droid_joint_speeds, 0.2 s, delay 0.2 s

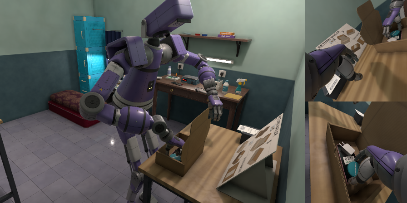R joints 38 61 -56 116 49 -40 2, 364 -166 826, -1 0 -100, 65 76 -1, 64, tips 15 7 124, 24 86 125, 7 86 125, -10 40 63. L joints 49 76 -64 127 38 -24 28, 395 177 930, 20 -17 -96, -73 64 -26, 44, tips 15 -17 125, 24 -76 125, 6 -76 125, -10 -40 66. Torso joints 493. Base. Camera 750 -846 1429, -58 72 -38, 76 64 5

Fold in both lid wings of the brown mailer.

[0.04, 0.07, 0.04, 0.13, 0.04, -0.08, 0.05, 0.33, 0.000, 0.000, 0.000, 0.000, 0.000, 0.000, 0.000, 0.000, 0.000, 0.000, 0.000, 0.000, 0.00, 0.00, 0.00, 0.00, 0.00, 0.00, 0.00, 0.54, 0.000, 0.000, 0.000, 0.000, 0.000, 0.000, 0.000, 0.000, 0.000, 0.000, 0.000, 0.000, 0.000, 0.000, 0.000, 0.00]
